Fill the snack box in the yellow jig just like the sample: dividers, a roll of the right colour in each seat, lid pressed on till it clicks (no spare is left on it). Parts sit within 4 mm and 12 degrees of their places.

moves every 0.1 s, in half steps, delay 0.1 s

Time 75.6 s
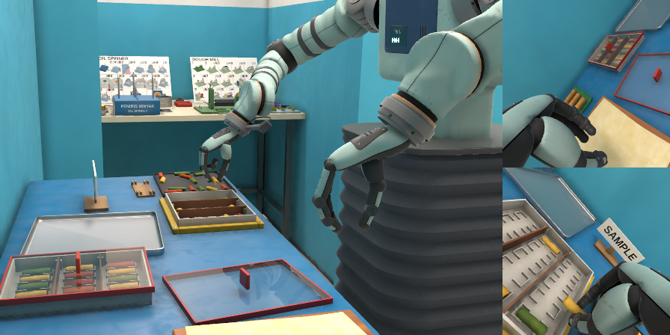C513 R479576563500600500403500475002t513529604i513550605m505537561e520510642 L527549409500600500600500509022t513478605i517444605m503443605e612466404

R503540480
R502528499
R503512505
R501502502
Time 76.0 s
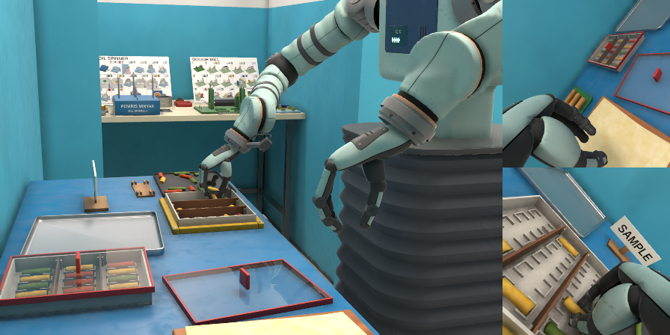C513 R480584559500600501403500476002t513529604i513550605m505537561e520519634 L527549409500600500600500509022t513478605i517444606m503443605e612466404

hold
hold
R499502502
R501506502498498501500t500501500i500499500
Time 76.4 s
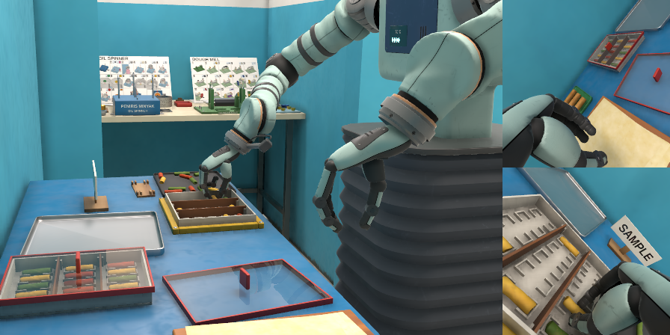C513 R480585559500600501403500476002t513529604i513550605m505537561e520519634 L527549408500600500600500509022t513478605i517444606m503443605e612466404

R501504502t500499500i500501500
R501502502t500498500i500502500
Rt500497500i500503500
R501496502t500498500
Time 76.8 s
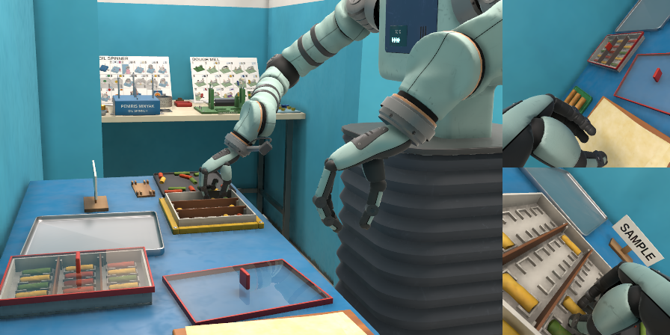C513 R480586559500600500403500475004t513528604i513551605m505537561e520519635 L527549409500600500600500509022t513478605i517444606m503443605e612466404

R501490502i500501500
R502484501t500498500
R502470501m500500501
R500458506i499501500
